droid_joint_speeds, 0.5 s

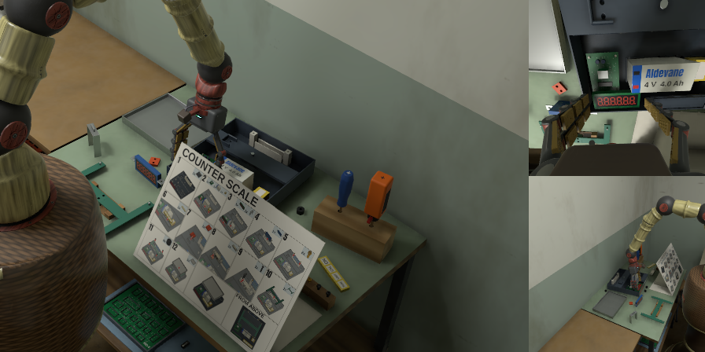R joints 20 33 40 81 -1 38 -3, 515 -183 82, -20 6 -98, -28 -96 0, 108. Torso joints 409. Base. Camera -845 -790 1367, 72 22 -66, 36 -93 8

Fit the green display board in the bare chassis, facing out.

[0.00, 0.04, 0.01, -0.02, 0.00, -0.03, 0.00, 0.18, 0.000, 0.000, 0.000, 0.000]
